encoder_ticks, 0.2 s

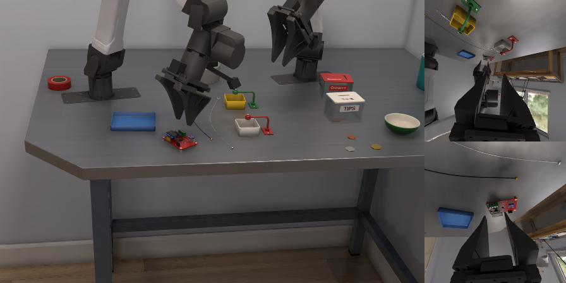R joints 34 15 104 68 117 104, 341 -158 50, 17 -44 -88, 93 37 -1, 37. L joints 32 -24 127 34 64 -26, 280 97 148, 29 -69 -66, 92 38 1, 32. Camera 1465 -523 611, -83 32 -46, 33 94 5
2437,2217,3231,2823,3383,3231,37,2408,1771,3498,2437,2778,1755,32

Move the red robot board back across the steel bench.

2436,2222,3257,2799,3385,3231,37,2408,1771,3498,2437,2778,1755,32
